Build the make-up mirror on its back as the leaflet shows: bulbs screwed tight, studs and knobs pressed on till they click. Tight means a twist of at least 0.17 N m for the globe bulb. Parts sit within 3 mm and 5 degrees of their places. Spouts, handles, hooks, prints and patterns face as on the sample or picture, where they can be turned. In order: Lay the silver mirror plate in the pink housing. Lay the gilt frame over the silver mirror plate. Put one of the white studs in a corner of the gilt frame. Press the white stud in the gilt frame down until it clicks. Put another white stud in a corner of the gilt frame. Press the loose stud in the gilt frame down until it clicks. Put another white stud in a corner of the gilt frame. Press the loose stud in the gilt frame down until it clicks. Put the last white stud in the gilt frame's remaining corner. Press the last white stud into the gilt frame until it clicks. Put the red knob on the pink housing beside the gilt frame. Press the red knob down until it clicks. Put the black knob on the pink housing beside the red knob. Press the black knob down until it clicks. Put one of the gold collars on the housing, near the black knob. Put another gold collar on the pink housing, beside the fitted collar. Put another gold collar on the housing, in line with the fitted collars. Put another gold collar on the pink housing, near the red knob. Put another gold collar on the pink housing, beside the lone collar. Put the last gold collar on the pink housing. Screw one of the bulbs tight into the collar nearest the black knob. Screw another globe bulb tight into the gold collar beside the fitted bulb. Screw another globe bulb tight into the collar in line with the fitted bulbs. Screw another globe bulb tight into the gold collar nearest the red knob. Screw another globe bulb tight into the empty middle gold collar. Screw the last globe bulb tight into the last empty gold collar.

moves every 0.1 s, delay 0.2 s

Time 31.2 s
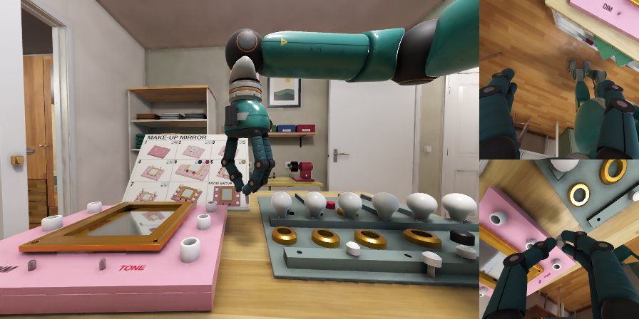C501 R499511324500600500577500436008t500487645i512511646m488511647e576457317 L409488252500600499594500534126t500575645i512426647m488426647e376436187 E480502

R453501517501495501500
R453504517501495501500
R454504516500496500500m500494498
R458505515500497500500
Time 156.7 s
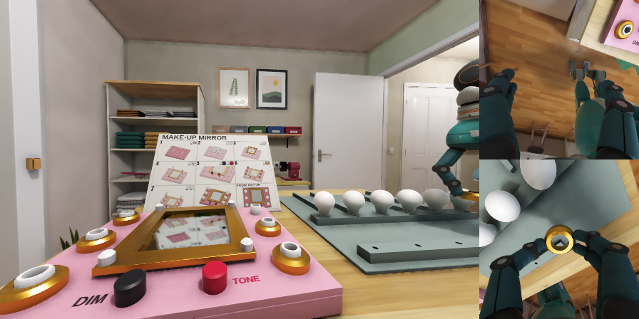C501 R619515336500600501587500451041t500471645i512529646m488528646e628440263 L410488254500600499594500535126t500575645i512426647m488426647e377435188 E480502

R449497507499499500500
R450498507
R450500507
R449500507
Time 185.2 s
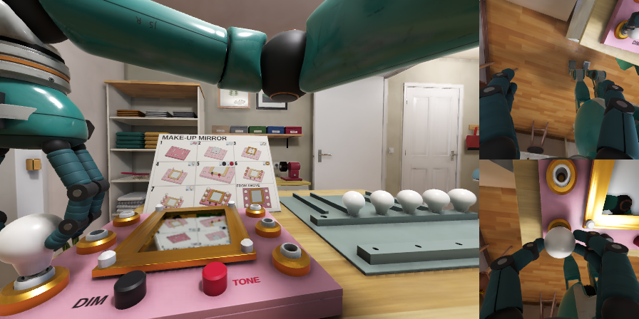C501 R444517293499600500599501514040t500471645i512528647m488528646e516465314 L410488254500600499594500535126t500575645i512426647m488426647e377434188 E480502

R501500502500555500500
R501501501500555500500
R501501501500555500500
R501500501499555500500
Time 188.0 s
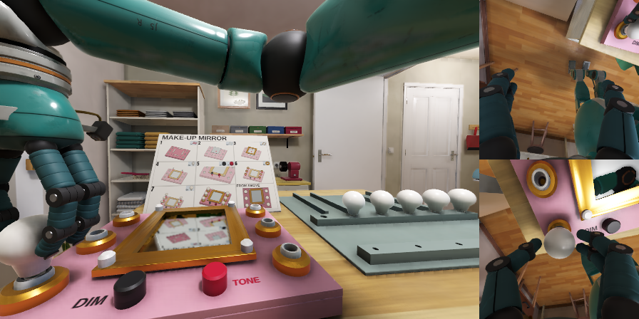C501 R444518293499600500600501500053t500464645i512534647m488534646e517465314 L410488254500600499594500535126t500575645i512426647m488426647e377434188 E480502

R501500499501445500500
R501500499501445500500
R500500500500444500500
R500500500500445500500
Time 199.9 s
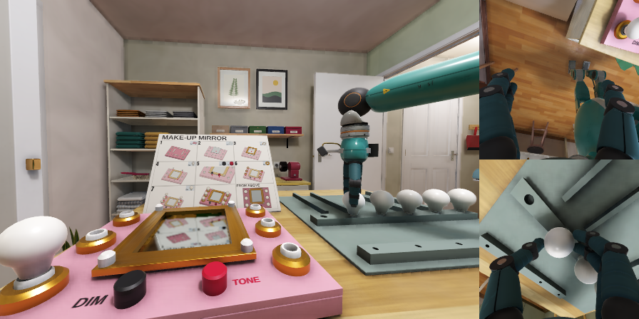C501 R570524353499600501554500584042t500469646i512528647m488529647e618462295 L410488254500600499594500535126t500575645i512426647m488426647e377435188 E480502

R500499500t500512497i500492498m500490498
R500492500
R499483500t500511498
R493475498500497500500e496491502
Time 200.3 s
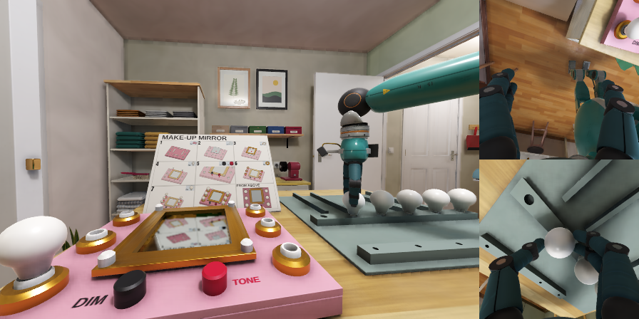C501 R570524353499600501554500584041t500471645i512528646m488529646e618462295 L410488254500600499594500535126t500575645i512426647m488426647e377434188 E480502

R484471495500494500500
R471473492500488500500
R459478488500483500500
R454484487500482500500
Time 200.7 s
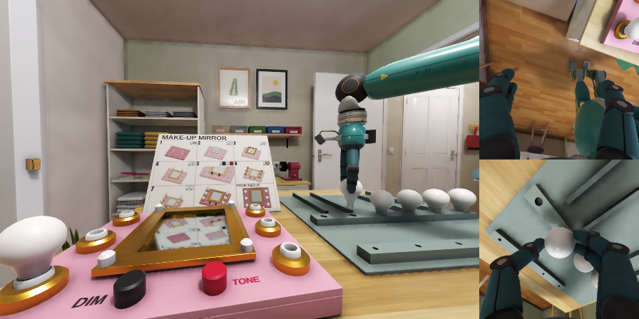C501 R566514352499600501550500587041t500471645i512528646m488529646e617459296 L410488254500600499594500535126t500575645i512426647m488426647e377434188 E480502

R453489487500482500500
R453493487499481500500
R453496487499481500500
R453498486500481500500
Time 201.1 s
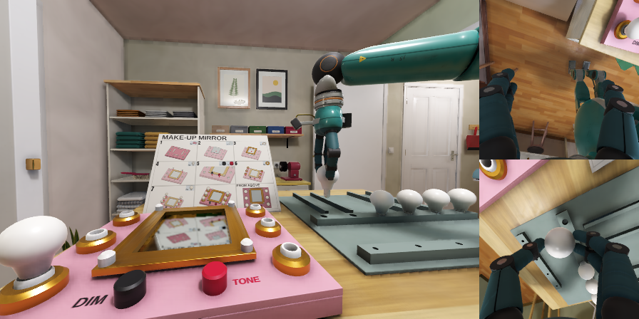C501 R547507347499600501526499597041t500471645i512528646m488529646e609461305 L410488254500600499594500535126t500575645i512426647m488426647e377434188 E480502

R453499486500481500500
R453500486500481500500e463503520
R453500487500482501500e464501517
R453500487500482501500e464494514
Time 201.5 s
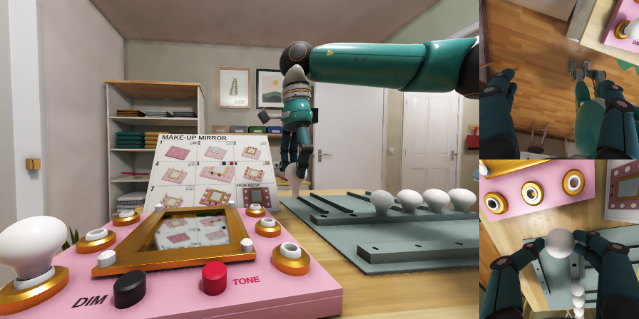C501 R527505340500600500497500600041t500471645i512528646m488529646e595465315 L410488254500600499594500535126t500575645i512426647m488426647e377434188 E480502

R453501487500481500500e460494513
R453500486500481500500e459498511
R453500486500481501500
R453500486500481501500e457495506
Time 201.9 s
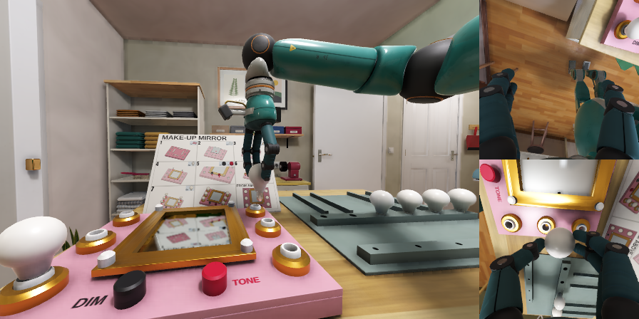C501 R506506334500600500469500595041t500471645i512528646m488529646e578464321 L410488254500600499594500535126t500575645i512426647m488426647e377434188 E480502

R453501486500481500500e456490503
R453499487500482500500e455494501
R453500487500482500500e455498498
R453502486500481501500
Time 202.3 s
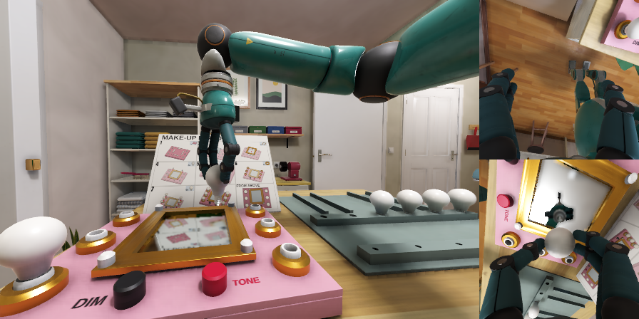C501 R485506328500600500443500582041t500471645i512528646m488529646e558462324 L410488254500600499594500535126t500575645i512426647m488426647e377434188 E480502

R453501486500481501500
R453504486500481500500
R454504487500482501500
R458506488500484501500
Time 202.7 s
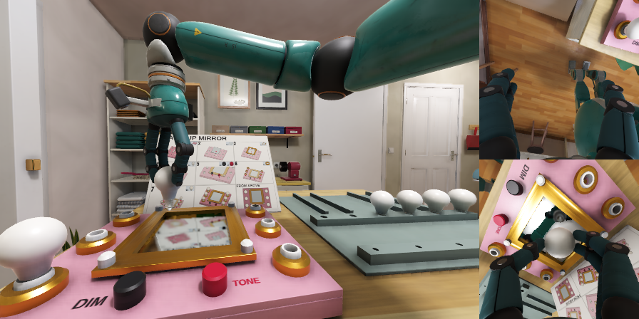C501 R464506322500600500422500563041t500471645i512528646m488529646e538462322 L410488254500600499594500535126t500575645i512426647m488426647e377434188 E480502

R464508490501486501500
R474509492501489501500
R483509495500493500500
R492506498500497500500
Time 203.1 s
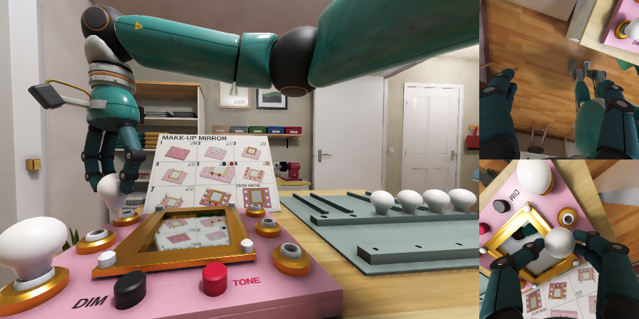C501 R446509317500600500409500541041t500471645i512528646m488529646e520462316 L410488254500600499594500535126t500575645i512426647m488426647e377434188 E480502

hold
hold
hold
hold
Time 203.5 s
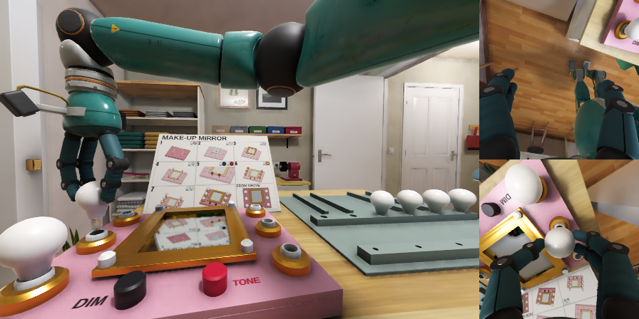C501 R441512315500600500406500535041t500471645i512528646m488529646e515464313 L410488254500600499594500535126t500575645i512426647m488426647e377434188 E480502

R500501500
R500502500
R500503500
R500504500
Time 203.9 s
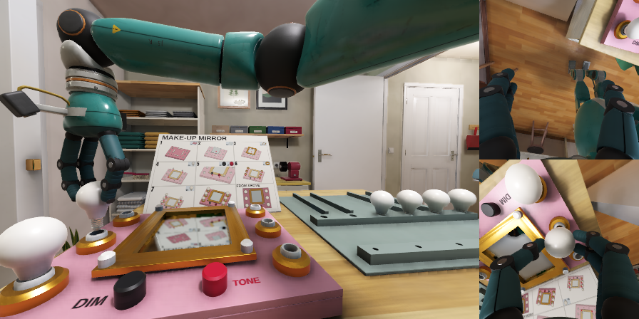C501 R441512315500600500406500535041t500471645i512528646m488529646e516464314 L410488254500600499594500535126t500575645i512426647m488426647e377434188 E480502

R500505500
R500505500
R500505500
R500505499
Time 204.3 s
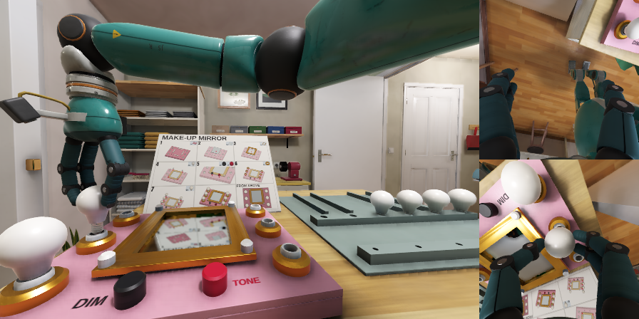C501 R441514315500600500406500535041t500471645i512528646m488529646e516465314 L410488254500600499594500535126t500575645i512426647m488426647e377434188 E480502

R499504499
hold
hold
R500501500500519501500t500513496i500491498m500489498
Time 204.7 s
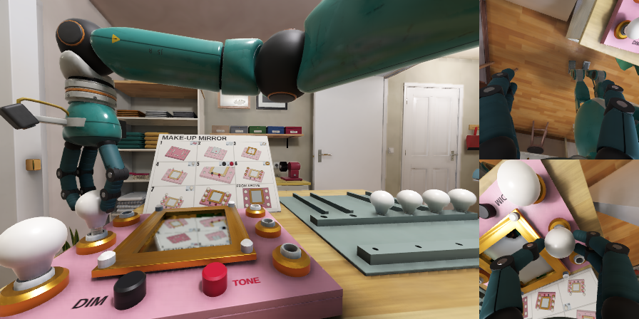C501 R441515315500600500407500535041t500471645i512528646m488529646e516466314 L410488254500600499594500535126t500575645i512426647m488426647e377434188 E480502

R500501500500539501500t500514496i500490498
R500501500500548500500
R499501500500551500500m500488498
R499501500500553500500
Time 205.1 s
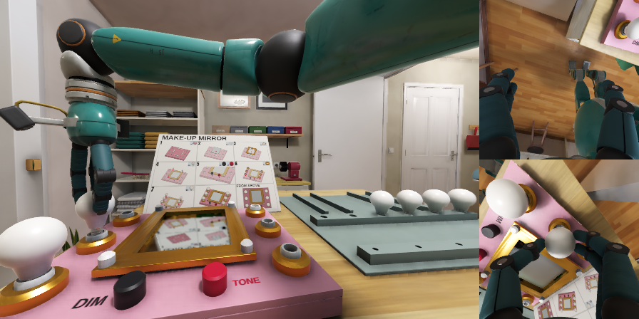C501 R441515315499600500426499567040t500472645i512528646m488529646e516466314 L410488254500600499594500535126t500575645i512426647m488426647e377434188 E480502

R500501500500553500500
R500501500500553500500
R500501500500553500500
R500501500500553500500
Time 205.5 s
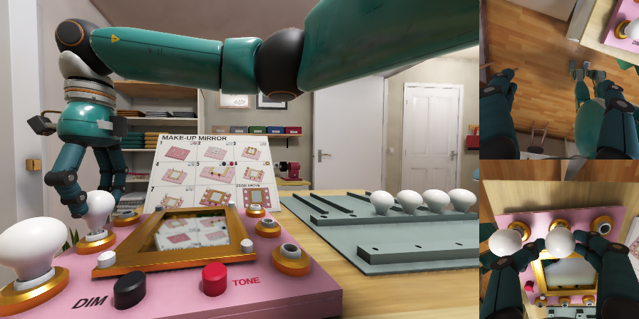C501 R441515315499600500495500600040t500472645i512528646m488529647e516465314 L410488254500600499594500535126t500575645i512426647m488426647e377434188 E480502

R500501500500553500500
R501501500500553500500
R501501500500553500500
R501501500500553500500
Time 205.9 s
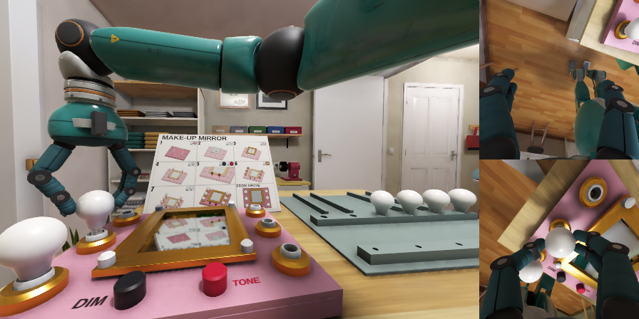C501 R441515315499600500568501573040t500472645i512528646m488529647e515465314 L410488254500600499594500535126t500575645i512426647m488426647e377434188 E480502

R501501500500553500500
R501501499499553500500
R500501499499553500500
R500501499500552500500
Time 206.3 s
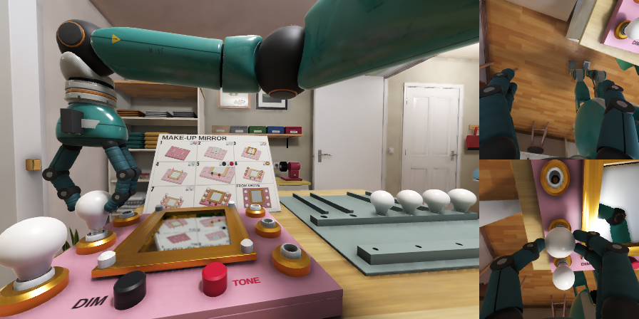C501 R441516316499600500600501502040t500471645i512528646m488529647e516464314 L410488254500600499594500535126t500575645i512426647m488426647e377434188 E480502

R500501499500552500500
R500501499499553500500
R500501499499553500500
R500501499500553500500
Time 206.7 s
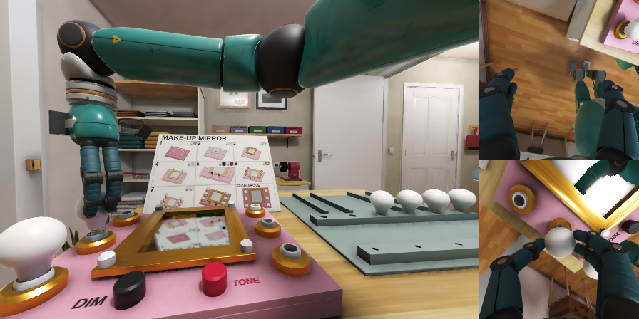C501 R441516316499600500572501431040t500471645i512528646m488529647e516464314 L410488254500600499594500535126t500575645i512426647m488426647e377434188 E480502

R500501499500553500500
R500501499499553500500
R500501499499553500500
R500501499500553500500
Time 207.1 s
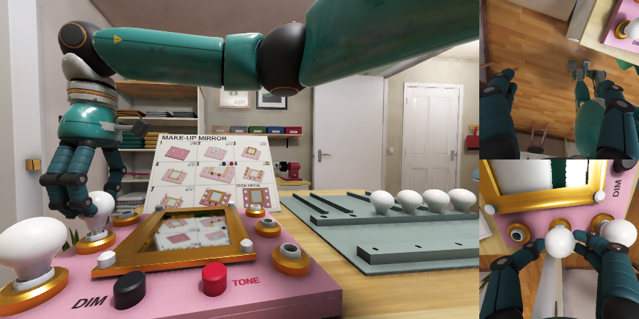C501 R441516316499600500500500400040t500471645i512528646m488529647e516463314 L410488254500600499594500535126t500575645i512426647m488426647e377434188 E480502

R499501499500553500500
R499501499499553500500
R499501499499550500500t500510497i500493498m500491498
R499501499500536500500t500504499i500498499m500497499
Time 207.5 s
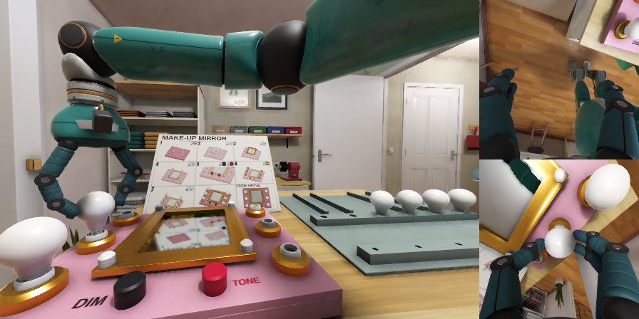C501 R441516316499600500429500430040t500471645i512528646m488529647e516462314 L410488254500600499594500535126t500575645i512426647m488426647e377434188 E480502

R499501500500519500500t500499500i500501500m500501500
R500501500500501500500t500498500i500502500m500502500
R500501500500484500500t500497500i500504500m500504500
R500501501500466500500t500497500i500505500m500505500
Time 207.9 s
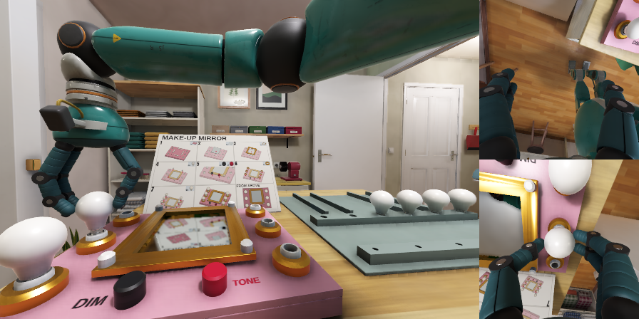C501 R441516315499600500406499467043t500469645i512529646m488530647e516462314 L410488254500600499594500535126t500575645i512426647m488426647e377434188 E480502

R499500501500452500500t500497500
R499500500500446500500
R500500500500445500500
R500500500500445500500
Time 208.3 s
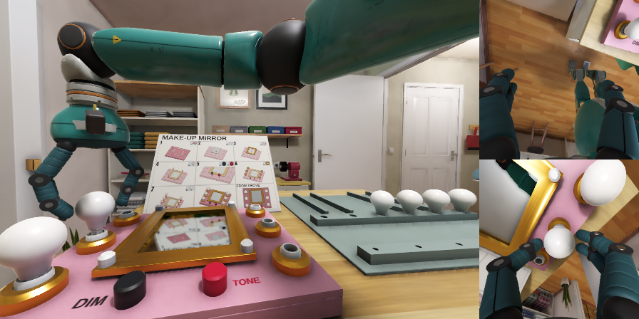C501 R441516316499600500438500422051t500466645i512533646m488534647e516462314 L410488254500600499594500535126t500575645i512426647m488426647e377434188 E480502

R500499500500445500500t500499501i500501501
R499500500500445500500
R499500500500445500500
R500500500500445500500
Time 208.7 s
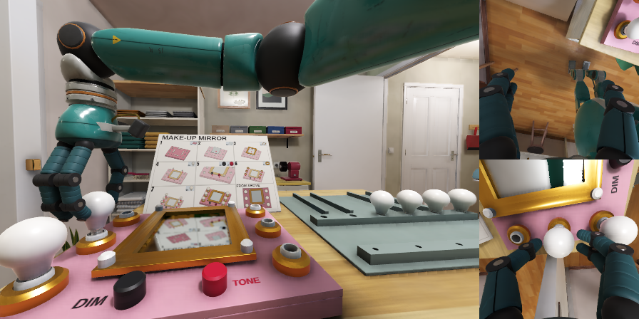C501 R441516315499600500515500401053t500465645i512534646m488534647e516463314 L410488254500600499594500535126t500575645i512426647m488426647e377434188 E480502

R500500500500445500500
R500500500500445500500
R500500500500445500500
R500500499500445501500
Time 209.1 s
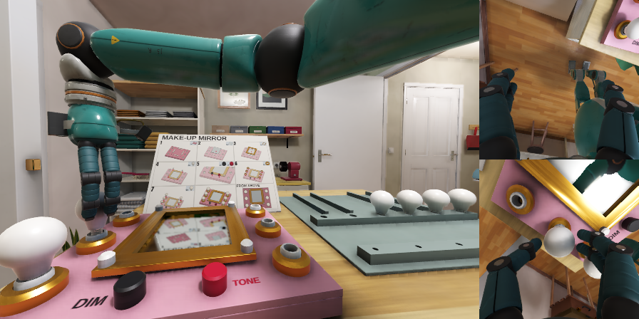C501 R441516315500600500583500444053t500465646i512535647m488534647e515464314 L410488254500600499594500535126t500575645i512426647m488426647e377434188 E480502

R500500499500445501500
R500500500500445500500
R500500500500445500500
R500500499500445500500
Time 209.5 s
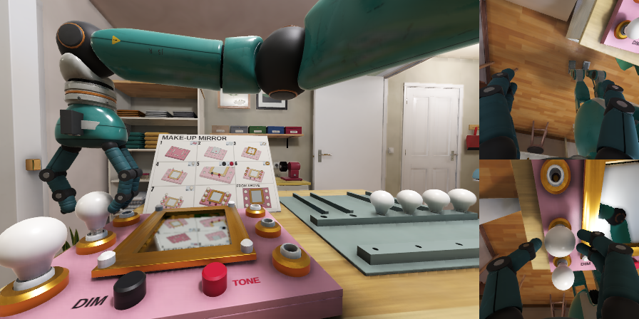C501 R441516315499600500597501524053t500465646i512535647m488534647e516465314 L410488254500600499594500535126t500575645i512426647m488426647e377434188 E480502

R500500500500445500500
R500500500500444500500
R501500500500444500500
R501500500500445500500
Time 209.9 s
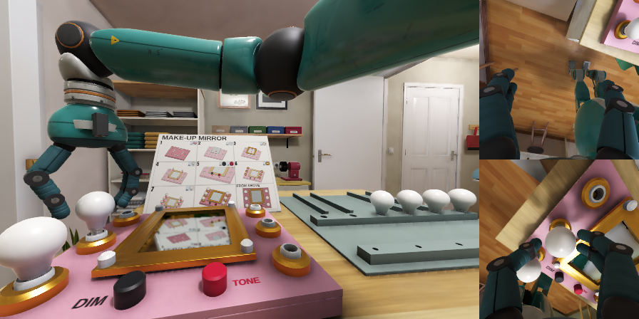C501 R441516315499600500548501588053t500465646i512535647m488534647e515465314 L410488254500600499594500535126t500575645i512426647m488426647e377434188 E480502

R501500500500445500500
R500500500500445501500
R500500500500445501500
R500500500500445500500
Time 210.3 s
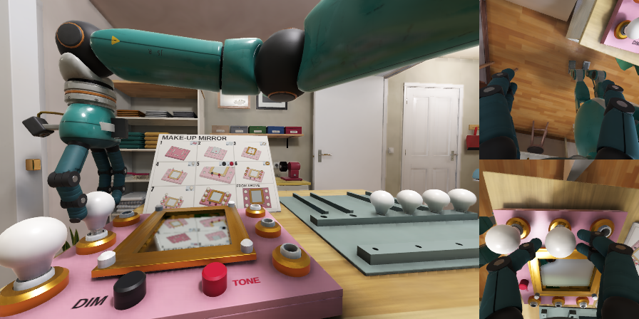C501 R441516315500600500468500595053t500465646i512535647m488534647e516465314 L410488254500600499594500535126t500575645i512426647m488426647e377434188 E480502

R500500500500446500500
R500500500500451500500
R501500501500460500500t500505500i500495500m500496500
R500500501500479500500t500511500i500488500m500489500
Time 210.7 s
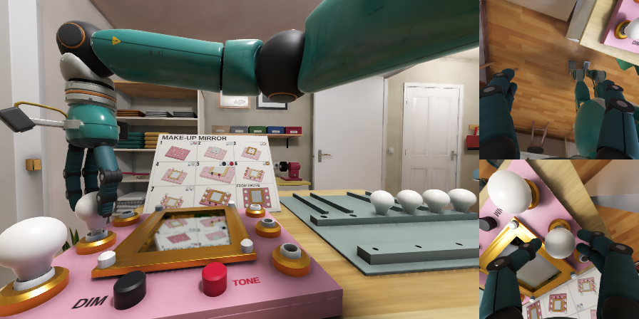C501 R441516315499600500409499542053t500465646i512535647m488534647e516466314 L410488254500600499594500535126t500575645i512426647m488426647e377434188 E480502

R500500500500496500500t500505499i500497499m500497499
Ri500497500m500498500
Rt500506498i500496499m500497499
Rt500512497i500491498m500491498
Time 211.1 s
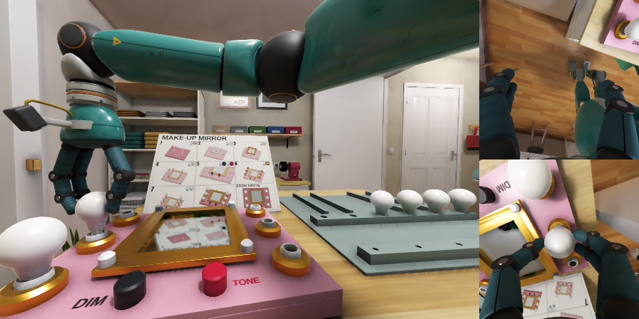C501 R441516315499600500401499517043t500469646i512530647m488530647e516466314 L410488254500600499594500535126t500575645i512426647m488426647e377434188 E480502

Rt500517496i500487497m500487497
R500500500500503500500
R500500500500520500500
R499500500500538500500
R499500500500548500500
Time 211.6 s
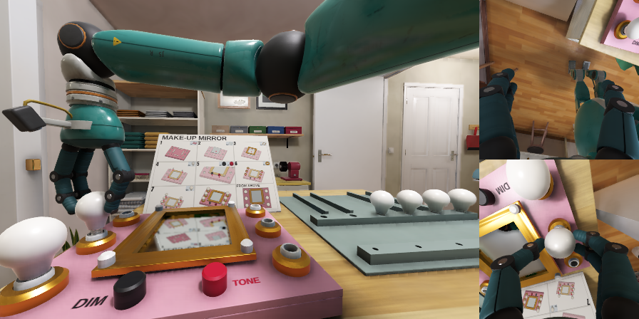C501 R441516315499600500403500523040t500471645i512528647m488529646e516466314 L410488254500600499594500535126t500575645i512426647m488426647e377434188 E480502

R500500500500553500500
R500500500500555500500
R500500500500555500500
R500500500500554500500
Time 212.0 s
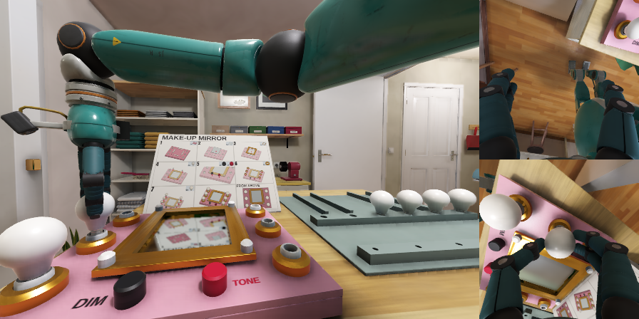C501 R441516315499600500443500582040t500471645i512528647m488529646e516466314 L410488254500600499594500535126t500575645i512426647m488426647e377434188 E480502

R500500500500554500500
R500500500500555500500
R500500500500555500500
R500500500500555500500
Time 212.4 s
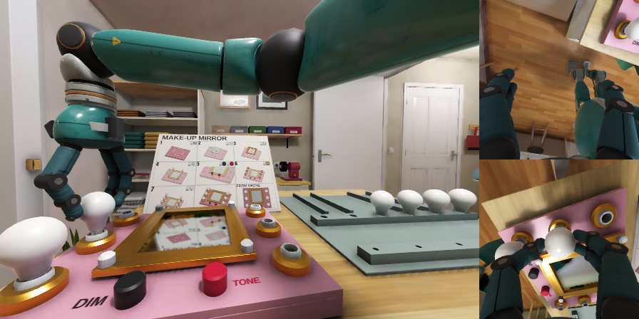C501 R441516315499600500521500598040t500471645i512528647m488529646e516465314 L410488254500600499594500535126t500575645i512426647m488426647e377434188 E480502

R500500500500555500500
R500500500500555500500
R500500499499555500500
R500500499499555500500
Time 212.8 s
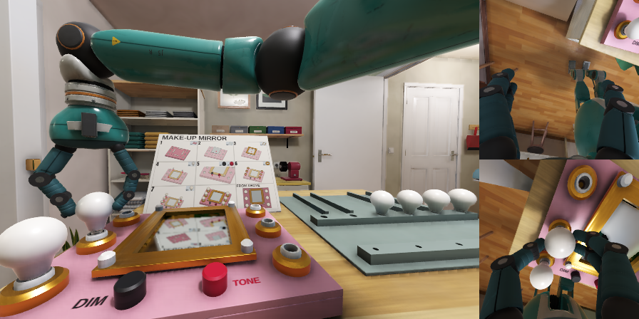C501 R441516315499600500586501551040t500471645i512528647m488529646e516465314 L410488254500600499594500535126t500575645i512426647m488426647e377434188 E480502

R500500499500554500500
R500500499500554500500
R500500499499555500500
R500500499499555500500
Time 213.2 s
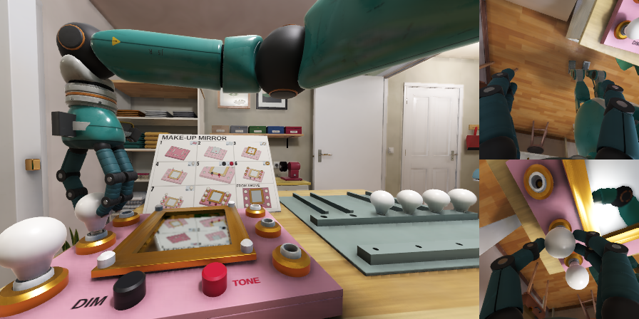C501 R446516313499600500596501471040t500471645i512528647m488529646e521464310 L415488252500600499594500534126t500575645i512426647m488426647e382434185 E480502

R500500499500555500500
R500500499500555500500
R500500499500555500500
R500500499499554500500
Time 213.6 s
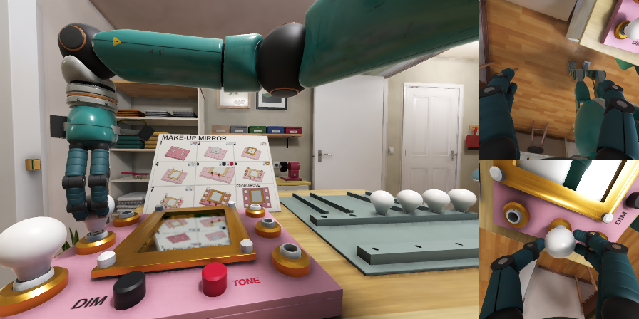C501 R441517316499600500544501410040t500471645i512528647m488529646e516463314 L410488254500600499594500535126t500575645i512426647m488426647e377434188 E480502

R500500499499554500500
R500500499500555500500
R500500499500555500500
R500501499500555500500
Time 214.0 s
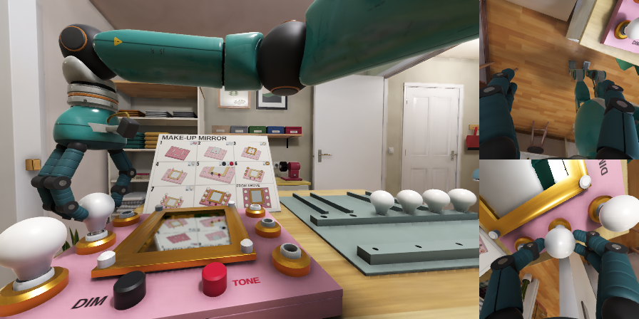C501 R441517316499600500464500407040t500471645i512528647m488529646e516463314 L410488254500600499594500535126t500575645i512426647m488426647e377434188 E480502

R500501499500552500500t500512497i500491498m500491498
R499500499499537500500t500504499i500497499m500497499
R500500500499520500500t500499500i500501500m500501500
R500500500500501500500t500498500i500502500m500502500
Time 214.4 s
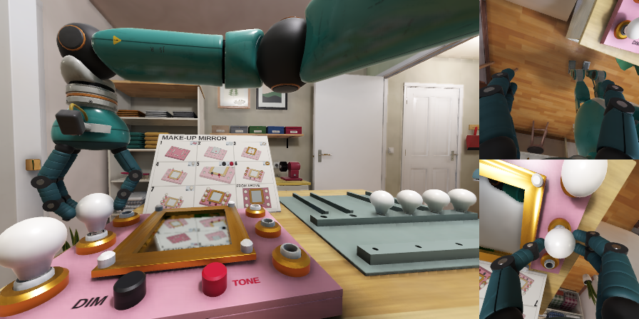C501 R441517315499600500409499459040t500471645i512528647m488529646e516462314 L410488254500600499594500535126t500575645i512426647m488426647e377434188 E480502

R500500500500485500500t500497500i500503500m500503500
R500500500500466500500t500496500i500504500m500504500
R500501501500452500500t500495500i500505500m500504500
R499500501500446500500t500497500
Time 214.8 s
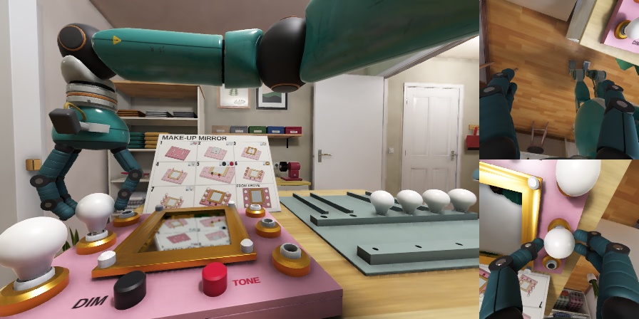C501 R441517315499600500412499452046t500468646i512530647m488531646e516462314 L410488254500600499594500535126t500575645i512426647m488426647e377434188 E480502

R499500500500445500500i500502500
R500500500500445500500
R500500500500445500500
R499500500500445501500
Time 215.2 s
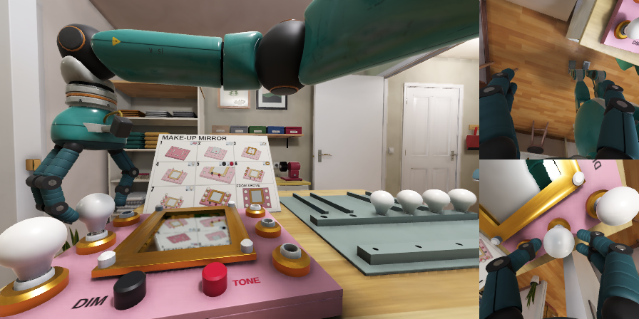C501 R441517315500600500473500404053t500464646i512534647m488534646e516463314 L410488254500600499594500535126t500575645i512426647m488426647e377434188 E480502

R499500500500445501500
R500500500500445500500
R500500500500445500500
R500500500500445500500
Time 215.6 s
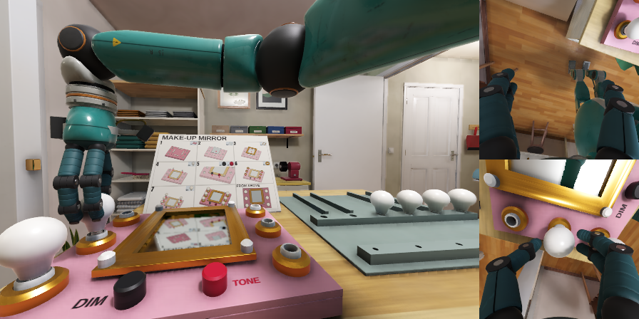C501 R441517315499600500553500415053t500464646i512534647m488534646e516464314 L410488254500600499594500535126t500575645i512426647m488426647e377434188 E480502

R500500500501445500500
R500500500501445500500
R500500499500445500500
R500500499500445500500
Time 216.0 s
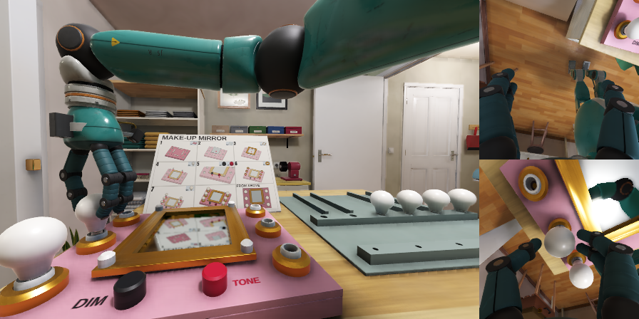C501 R441517315499600500598501482053t500464646i512534647m488534646e516464314 L410488254500600499594500535126t500575645i512426647m488426647e377434188 E480502

R500500499500445500500
R500500500500445500500
R500500500500444500500
R500500500500444500500
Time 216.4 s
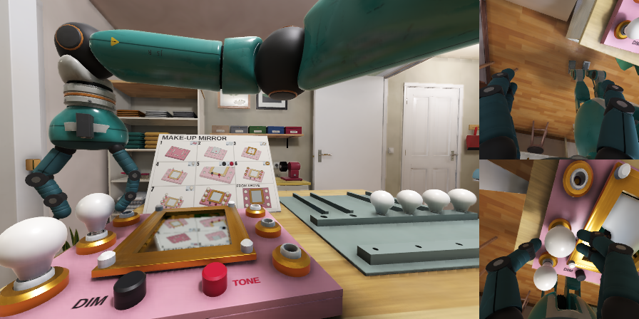C501 R441517315500600500580500560053t500464646i512534647m488534646e516465314 L410488254500600499594500535126t500575645i512426647m488426647e377434188 E480502

R500500500500445500500
R501500500500445500500
R501500500500445500500
R501500500500445500500
